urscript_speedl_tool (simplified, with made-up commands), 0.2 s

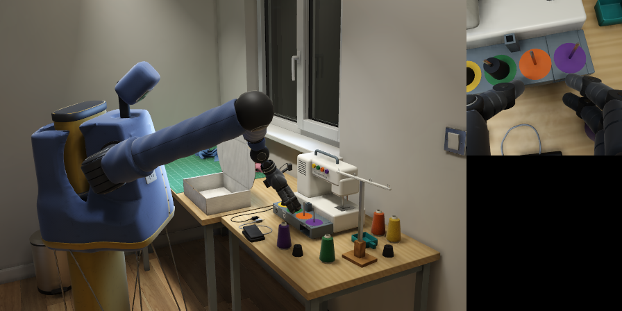R 212 729 1837, 48 86 14, 19 5 -98, 56, tips 0 -40 176, 15 39 179, -15 39 178. Camera 858, -1 27 96, 100 4 0

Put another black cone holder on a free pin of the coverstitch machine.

speedl(in_tool([-0.002, 0.230, 0.033, -0.25, -0.30, 0.59]), a=5)
rq_move(161)
set_thumb([0.000, 0.000, 0.000])
set_index([0.000, 0.000, 0.000])
set_middle([0.000, 0.000, 0.000])
